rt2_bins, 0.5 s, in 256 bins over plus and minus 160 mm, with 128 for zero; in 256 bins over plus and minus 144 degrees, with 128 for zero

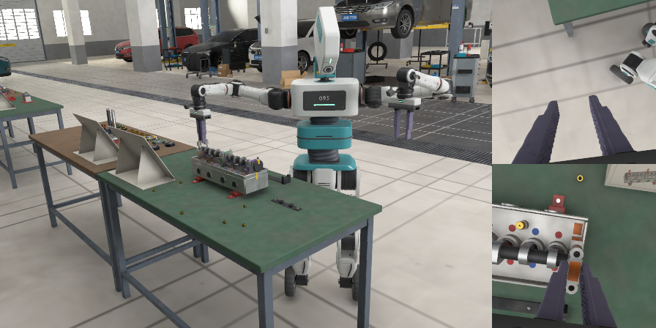R 133 -631 196, 1 0 -100, -64 -77 -1, 17. L 345 338 272, 1 0 -100, -70 -71 -1, 44. Base. Camera 2275 23 763, -93 -19 -30, -18 98 -5

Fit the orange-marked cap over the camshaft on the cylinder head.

0 128 128 119 128 128 128 255 128 128 128 128 128 128 168 128 128 128
